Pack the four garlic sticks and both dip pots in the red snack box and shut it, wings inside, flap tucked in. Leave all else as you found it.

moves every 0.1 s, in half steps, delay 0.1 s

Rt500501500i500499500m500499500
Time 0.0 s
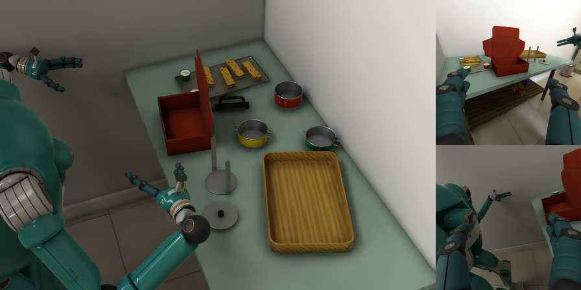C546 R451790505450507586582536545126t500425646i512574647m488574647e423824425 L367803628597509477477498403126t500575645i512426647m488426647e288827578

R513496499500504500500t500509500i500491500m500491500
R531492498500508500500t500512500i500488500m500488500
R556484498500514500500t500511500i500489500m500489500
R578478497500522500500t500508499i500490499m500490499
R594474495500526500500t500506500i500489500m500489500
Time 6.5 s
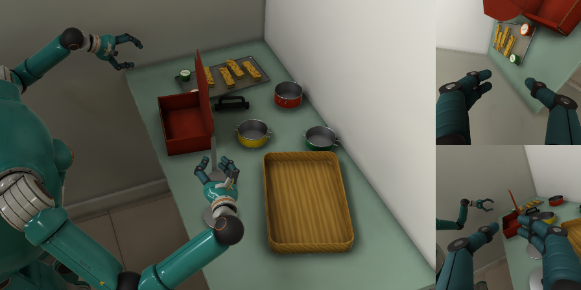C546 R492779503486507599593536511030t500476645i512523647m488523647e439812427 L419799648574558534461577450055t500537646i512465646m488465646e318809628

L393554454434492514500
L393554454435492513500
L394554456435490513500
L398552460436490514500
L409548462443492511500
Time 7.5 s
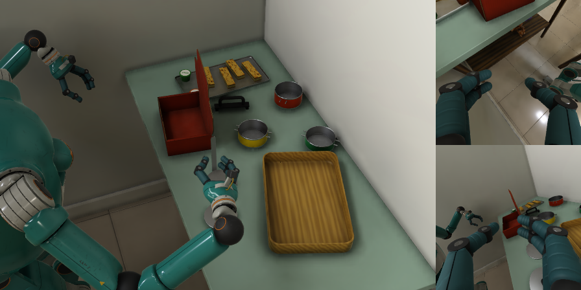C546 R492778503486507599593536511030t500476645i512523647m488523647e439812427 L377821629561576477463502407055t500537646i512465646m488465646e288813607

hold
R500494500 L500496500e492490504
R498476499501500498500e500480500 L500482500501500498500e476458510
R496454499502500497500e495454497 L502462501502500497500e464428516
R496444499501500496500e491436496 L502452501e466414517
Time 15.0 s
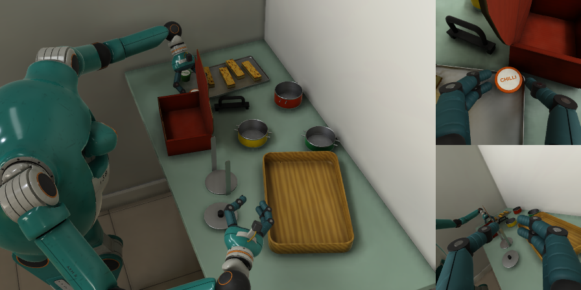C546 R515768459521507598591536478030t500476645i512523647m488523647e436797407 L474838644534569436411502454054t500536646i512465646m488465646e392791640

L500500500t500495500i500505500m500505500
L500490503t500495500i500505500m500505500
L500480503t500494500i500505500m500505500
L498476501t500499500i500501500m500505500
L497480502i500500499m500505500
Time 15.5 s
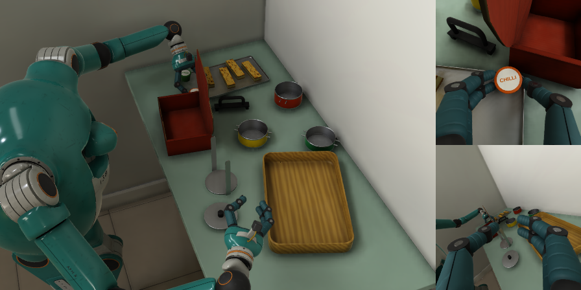C546 R515768459521507598591536478030t500476645i512523647m488523647e436797407 L474837644534569436411502454040t500529646i512471647m488473647e392791640

L500488503m500505500
Lt500498499i500501500m500501500
Lt500494499i500503500m500501500
Lm500501499
L497496500m500503499
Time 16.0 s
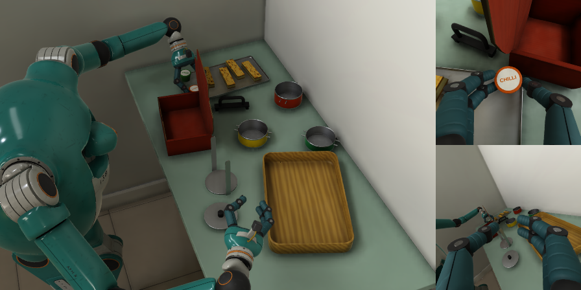C546 R515768459521507598591536478030t500476645i512523647m488523647e436797407 L473834644534569436411502454039t500529646i512471647m488476647e391790641

L487486507t500496499i500504499m500504499
L473472510i500505499
L446464504500502500500
L427456491499506498500
L434440473498514501500
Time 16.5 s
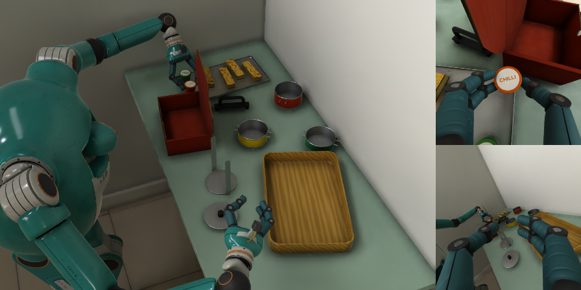C546 R515768459521507598591536478030t500476645i512523647m488523647e436797407 L467829646534569436411502455037t500527646i512471647m488476647e385788642

L457430454498520501500
L486448429498524501500t500495499
L505476408498526501500i500505499m500504499
L517494397500526500500t500494499m500505499
L522502393500524500500
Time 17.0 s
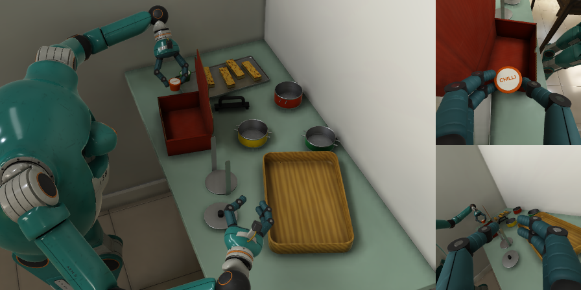C546 R515768459521507598591536478030t500476645i512523647m488523647e436797407 L457815631522568431404502471037t500527646i512472647m488476647e376786643

L523506395498522501500
L523506398498522501500
L522506403499522498500
L520506412499520498500t500495499m500504499
L514504433500514500500t500496499
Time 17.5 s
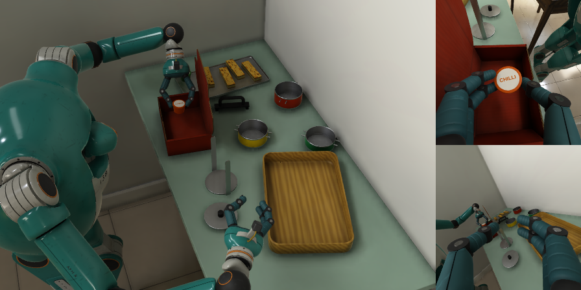C546 R515768459521507598591536478030t500476645i512523647m488523647e436797407 L463816602506569427400502493036t500527646i512472647m488476647e386791640

L509502457500508500500i500504499m500503499
L505500479
Lt500496499
L500500500
hold
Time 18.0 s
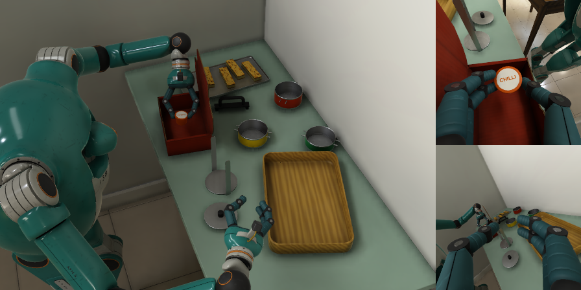C546 R515768459521507598591536478030t500476645i512523647m488523647e436797407 L465817591501568427400502500037t500527646i512472646m488476647e392793638

L500502500
L502514499500502500500
L502530496
L502546496500502500500
L500560500
L500562500
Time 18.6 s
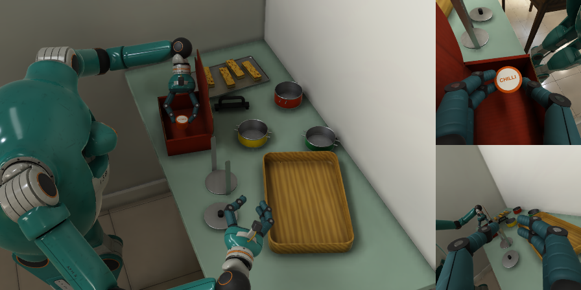C546 R515768459521507598591536478030t500476645i512523647m488523647e436797407 L465821591500568427400502501037t500527646i512472646m488476647e392795637

L500558500500500500500
L501544502
L498530501
L498520501
L500516500
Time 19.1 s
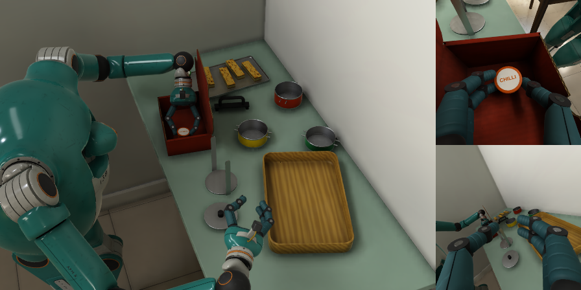C546 R515768459521507598591536478030t500476645i512523647m488523647e436797407 L466836591500568427400502502037t500527646i512472646m488476647e391800634

L500510500
hold
Lt500495499
Li500504499
Lt500496499
Lt500499500i500501500m500501500
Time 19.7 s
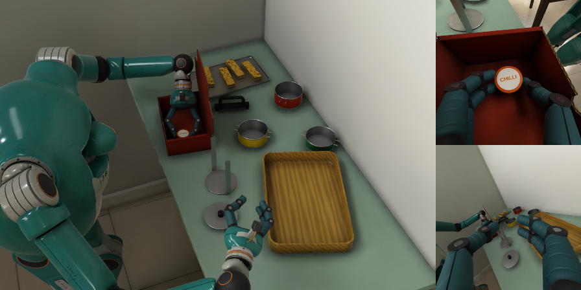C546 R515768459521507598591536478030t500476645i512523647m488523647e436797407 L465838591500568427400502502037t500528646i512472646m488477646e390800633

Lt500501500i500499500m500499500
Lt500502500i500498500m500498500
Lt500503500i500496500m500496500
Lt500504500i500495500m500495500
Lt500505500i500495500m500492500
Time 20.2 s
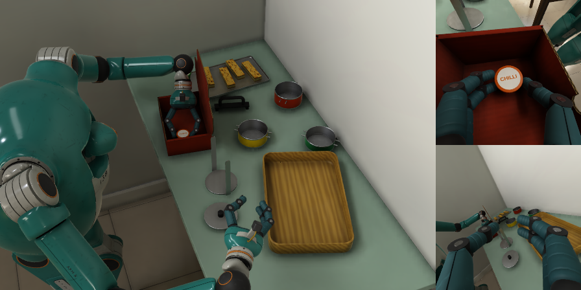C546 R515768459521507598591536478030t500476645i512523647m488523647e436797407 L465838591500568427400502502042t500531646i512469646m488474646e390800633

Li500498500m500493500
hold
hold
L500496500
L500478500
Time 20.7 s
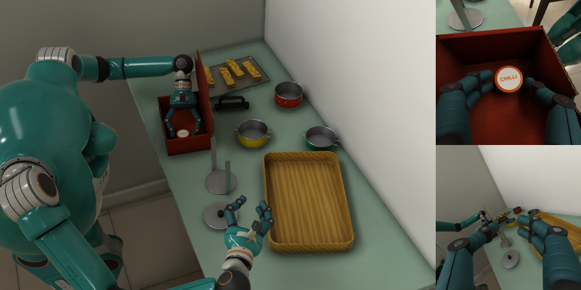C546 R515768459521507598591536478030t500476645i512523647m488523647e436797407 L465838591500568427400502502052t500535646i512466646m488467646e390800633

L500456500
L502434499
L501420504500498500500
L496428525501490502500
L491446549505478504500
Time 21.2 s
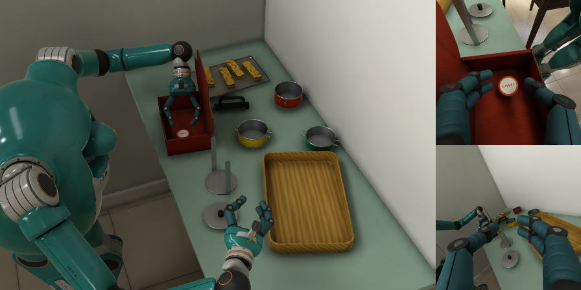C546 R515768459521507598591536478030t500476645i512523647m488523647e436797407 L466823592501569427400502500052t500535646i512466646m488467646e391796637

L486472567506470505500
L485492575505466504500
L487500578505464504500e446490507
L487502578508462504500e452490505
L488504580508462504500
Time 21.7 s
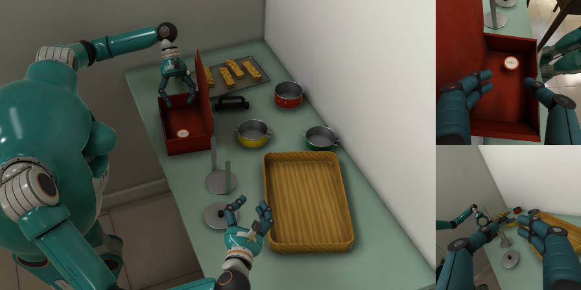C546 R515768459521506598591536478030t500476645i512523647m488523647e436797407 L462818611519573434405498470052t500535646i512466646m488467646e380790642

L490504579508464504500
L494504578508464504500
L496508577507464507500
L498510580507462507500
L500510579508462504500
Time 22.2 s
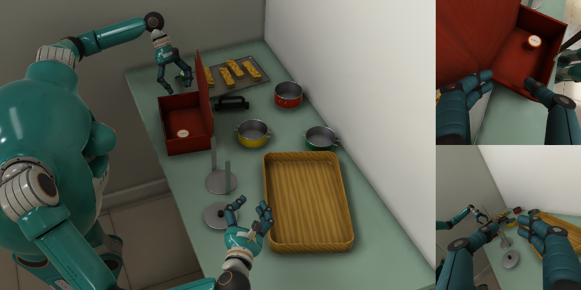C546 R515768459521507598591536478030t500476645i512523647m488523647e436797407 L461820633536578449421496439052t500535646i512466646m488467646e370786643

L502512578508462504500
L503514576508464504500
L506516577508464504500
L507516579508462504500
L509516577508462504500
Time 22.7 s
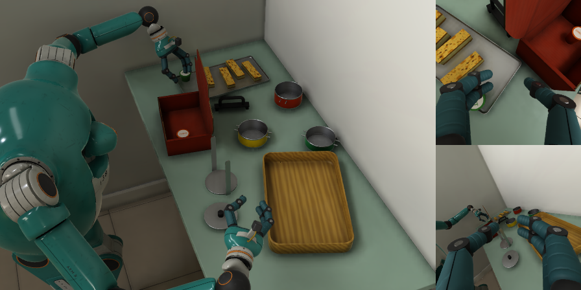C546 R515768459521507598591536478030t500476645i512523647m488523647e436797407 L462824655547583468447498415052t500535646i512466646m488467646e367784643

L508514573508464504500
L508512559508472504500
L505510541507480503500
L501506522
L500502507
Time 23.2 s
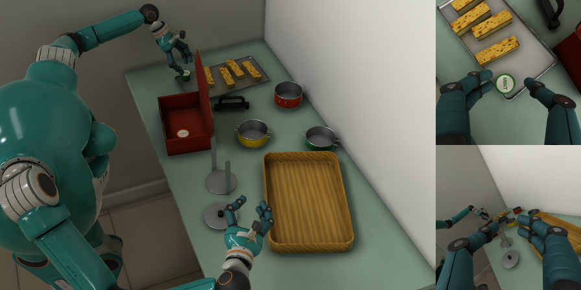C546 R515768459521507598591536478030t500476645i512523647m488523647e436797407 L463827671550586486470502405052t500535646i512466646m488467646e369783644

hold
hold
L498516501t500503499i500497500m500496500
L496532505500498500500
L496540505m500497500
L500538503500500500500t500501500
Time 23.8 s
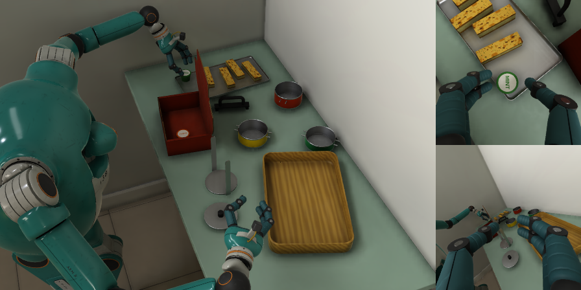C546 R515768459521507598591536478030t500476645i512523647m488523647e436797407 L463831672550586486471502404056t500537645i512465646m488464646e369785643

L500530503
L500522500
hold
L500502500
hold
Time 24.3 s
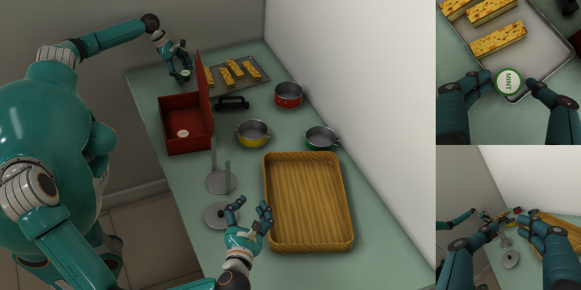C546 R515768459521507598591536478030t500476645i512523647m488523647e436797407 L463838673550586486471502404058t500538645i512464646m488463646e370788642

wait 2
Lt500496500i500504500m500504500
Lt500495500i500505500m500505500
Lt500495500
Lt500495500i500505500m500505500
Lt500495500i500504500m500505500
Lt500495500i500505500m500505500
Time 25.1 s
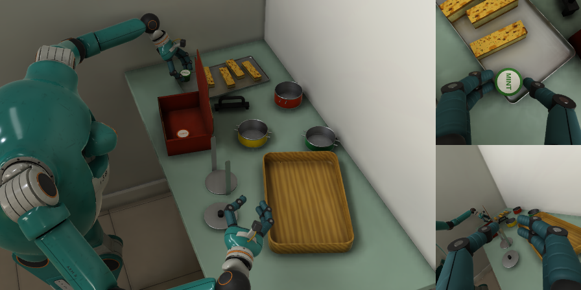C546 R515768459521507598591536478030t500476645i512523647m488523647e436797407 L463838673550586486471502404048t500533645i512468646m488468646e370787642

Lt500495500i500504500m500505500
Lt500499500i500504500m500505500
Lt500501500i500499500m500505500
Lt500498500i500501500m500501500
Lt500493498i500503499m500501499
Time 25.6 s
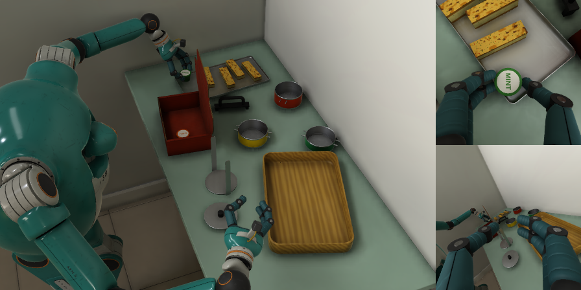C546 R515768459521507598591536478030t500476645i512523647m488523647e436797407 L463838673550586486471502404040t500530646i512472647m488475647e370787642

Lt500494499
L500498500
L500488500m500503500
L499472498
L499454491
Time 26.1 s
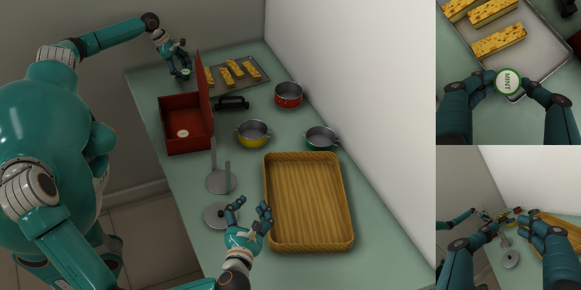C546 R515768459521507598591536478030t500476645i512523647m488523647e436797407 L463836673550586486471502404039t500528645i512472646m488473646e370787642

L494442477500498500500
L485446449500496500500m500503499
L477458420500494500500
L480468404500492500500
L491472398500492500500t500495499i500504499
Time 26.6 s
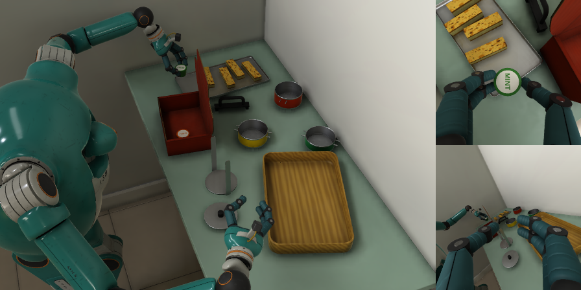C546 R515768459521507598591536478030t500476645i512523647m488523647e436797407 L459823660550586489475502403038t500528645i512472646m488474646e362783643

L505480398498492501500
L515486398498492501500
L525490398500492500500m500503499
L529492400500492500500
L535492401500492500500
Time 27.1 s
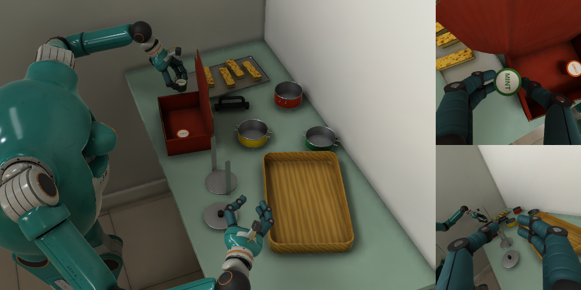C546 R515768459521507598591536478030t500476645i512523647m488523647e436797407 L463818632551586493482502402038t500528645i512472646m488474646e360785641

L538494402499492498500
L539496403499492498500
L537496404500490500500
L535496411500490500500
L533496419499492498500
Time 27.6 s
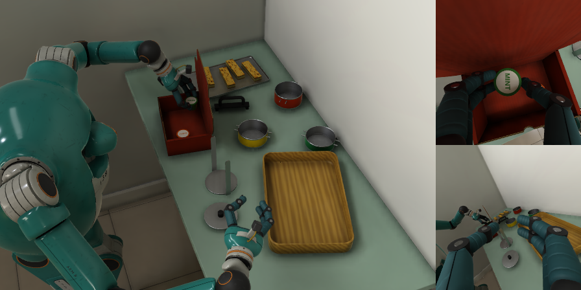C546 R515768459521507598591536478030t500476645i512523647m488523647e436797407 L473816605551586497490502401038t500528645i512472646m488474646e378790641

L525498438
L515498460500498500500
L507498483
L503500493
hold
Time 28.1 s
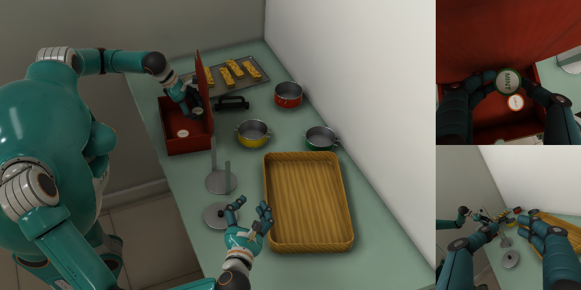C546 R515768459521507598591536478030t500476645i512523647m488523647e436797407 L477816593551586498493502400038t500528645i512472646m488474646e393794637

hold
L499514498500498500500
L497532495
L497550495
L498560497
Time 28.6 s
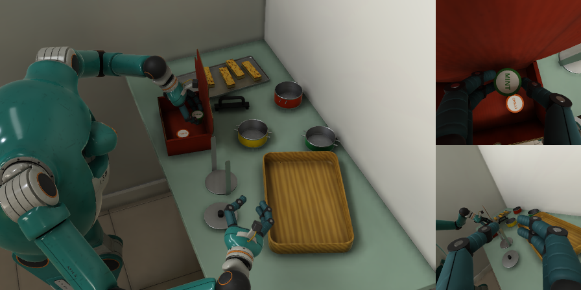C546 R515768459521507598591536478030t500476645i512523647m488523647e436797407 L477820592551586498494502400038t500528645i512472646m488474646e392796636

L499562498
L500558500
L500546500
L500532500
L498522501
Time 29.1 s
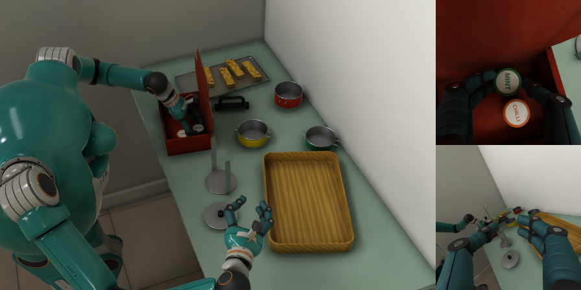C546 R515768459521507598591536478030t500476645i512523647m488523647e436797407 L477834592551586498494502400038t500528645i512472646m488474646e386802633

L498516501
L500510500
hold
hold
L500502500
Lt500496499i500503500
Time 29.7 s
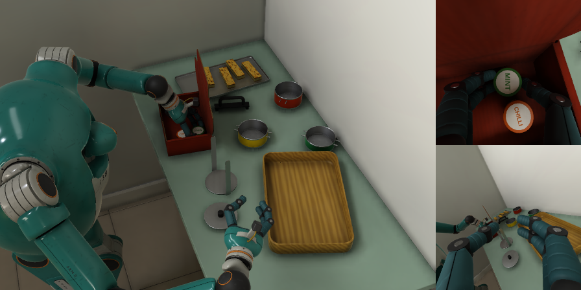C546 R515768459521507598591536478030t500476645i512523647m488523647e436797407 L477837592552586499494502400037t500527645i512472646m488474646e384803632

Lt500499500i500501500m500501500
Lt500501500i500499500m500499500
Lt500502500i500498500m500498500
Lt500504500i500497500m500496500
Lt500505500i500496500m500495500
Lt500505500m500494500
Lt500504500
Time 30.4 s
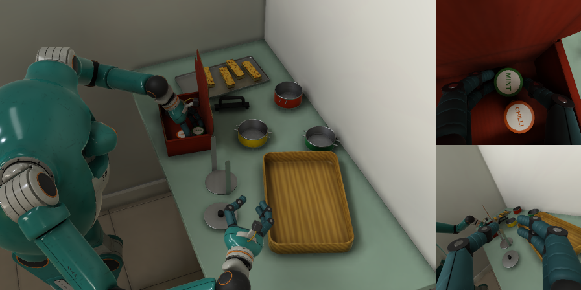C546 R515768459521507598591536478030t500476645i512523647m488523647e436797407 L477838592551586498494502400046t500532645i512468646m488470646e384803632

Li500498500
hold
L500496500
L500478500
L500456500
L502434499
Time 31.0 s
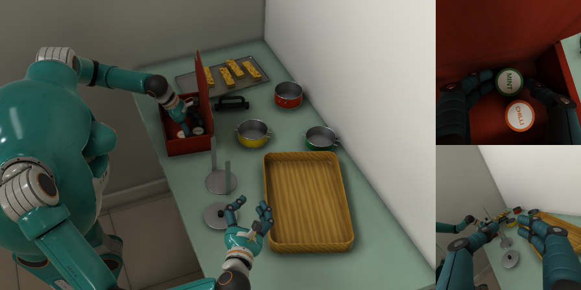C546 R515768459521507598591536478030t500476645i512523647m488523647e436797407 L477836592552586498494502400051t500535645i512466646m488467646e385802632

L500422503e531470522
L490428527501510502500
L480444554503520505500
L470470575505530506500
L467492588505536506500
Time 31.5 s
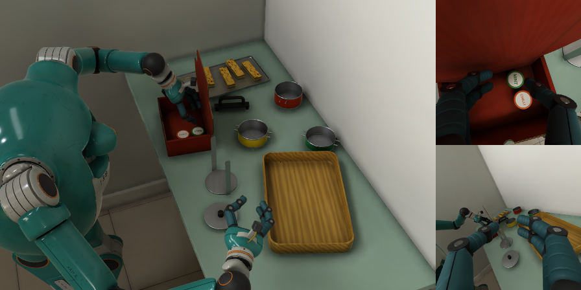C546 R515768459521506598591536478030t500476645i512523647m488523647e436797407 L475818598550586496487503401052t500535645i512466646m488467646e387792640

L465500592505538506500
L466500593507538507500
L468502592507538507500
L470504593506538508500
L479506591506538505500
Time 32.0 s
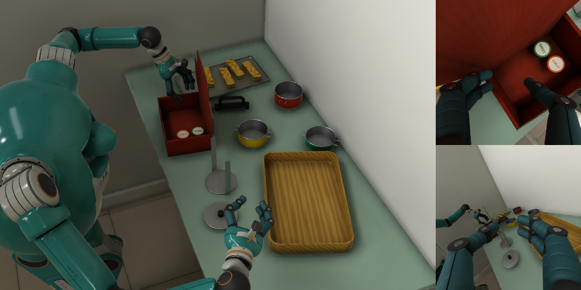C546 R515768459521506598591536478030t500476645i512523647m488523647e436797407 L465818622542589486454507411052t500535645i512466646m488467646e369778646

L490508586506538505500
L502510585507536507500
L512512582507536507500
L524516579507538507500
L535518576507538507500
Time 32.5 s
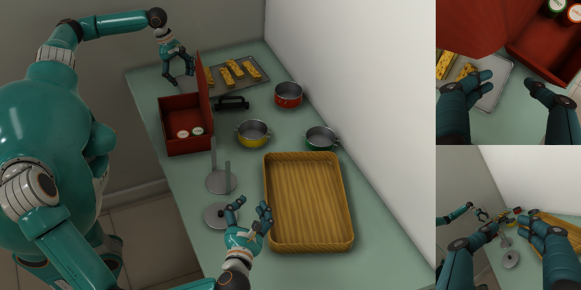C546 R515768459521507598591536478030t500476645i512523647m488523647e436797407 L463820646531592478427509432052t500535645i512466646m488467646e372772649

L545520573508536504500
L553524570508534504500
L557526565506532505500
L559526558506530505500
L550520545505526504500
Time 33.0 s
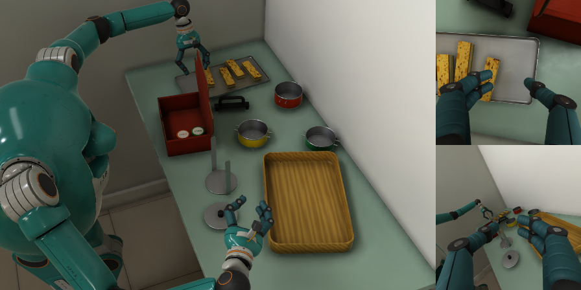C546 R515768459521507598591536478030t500476645i512523647m488523647e436797407 L476827665519595475408508461052t500535645i512466646m488467646e397771648

L535514532505518504500
L517510517504510502500
L506504505
hold
hold
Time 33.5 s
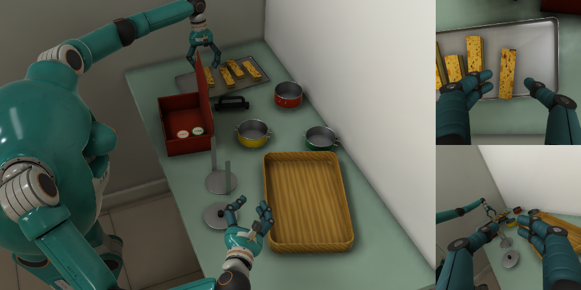C546 R515768459521507598591536478030t500476645i512523647m488523647e436797407 L484830672512596476403506476052t500535645i512466646m488467646e416769642

L502510499t500498500i500502500m500502500
L505516497500502500500t500495500i500504500m500504500
L506520495500506500500
L506522498t500495500i500504500m500504500
L503530498t500499500i500501501m500500501
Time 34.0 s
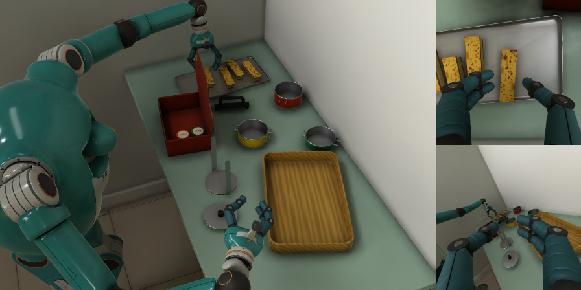C546 R515768459521507598591536478030t500476645i512523647m488523647e436797407 L485833671512596476403507477047t500532645i512468646m488469646e418770641

L502534499500502500500t500495499i500503500m500503500
L500530500t500499500i500501500m500501500
L502520499t500495499i500503499m500503499
L500510500t500501500i500501500m500501500
hold
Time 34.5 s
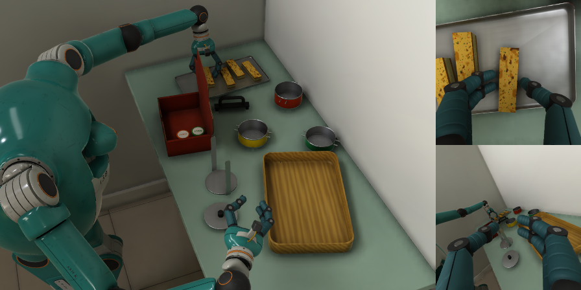C546 R515768459521507598591536478030t500476645i512523647m488523647e436797407 L486841670512596476402507480039t500527645i512472646m488472646e421773639

hold
L500500500t500501501
Lt500497500i500504500m500503500
Lt500493500i500507500m500506500
Lt500499500i500501500m500501500
Lt500498500i500502500m500502500
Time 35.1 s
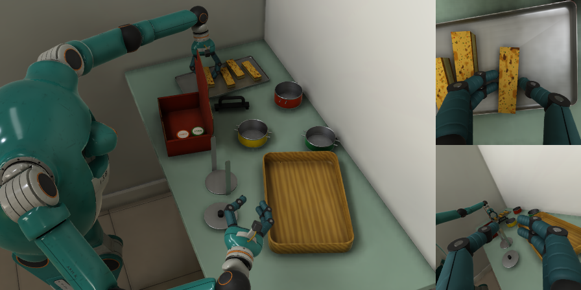C546 R515768459521507598591536478030t500476645i512523647m488523647e436797407 L486841671512596476402507480031t500524645i512476646m488476646e421773639

Lt500496500i500504500m500504500
hold
Lt500496500i500504500m500504500
Lt500499500i500501500m500500501
Lt500499500i500501500m500501500
Lt500498500
L501496502
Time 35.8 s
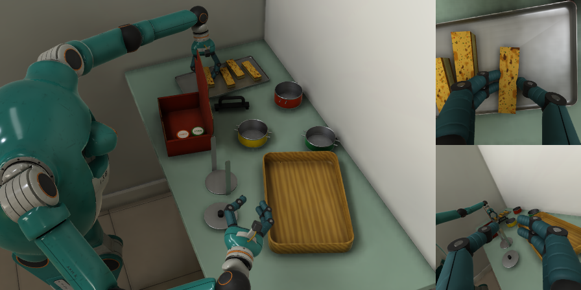C546 R515768459521507598591536478030t500476645i512523647m488523647e436797407 L486841671512596476402507480025t500521645i512480647m488479647e421773639

L501484502
L499468498500498500500i500502500m500502500
L489450491502492499500
L477442482502486499500
L459450468500478500500t500498499
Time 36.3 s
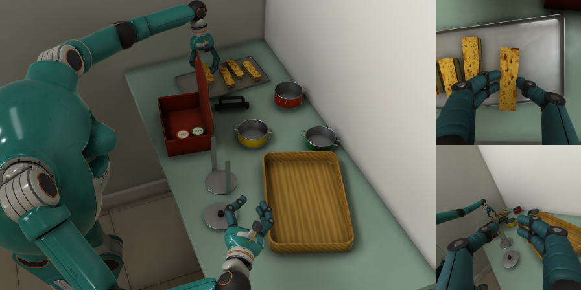C546 R515768459521507598591536478030t500476645i512523647m488523647e436797407 L484833670513596477403507476023t500520646i512480647m488479647e416772642

L449466456500470500500i500502499m500502499
L441476449500464500500
L440476447500464500500
L445478444497464500500i500501500
L452480441497464500500
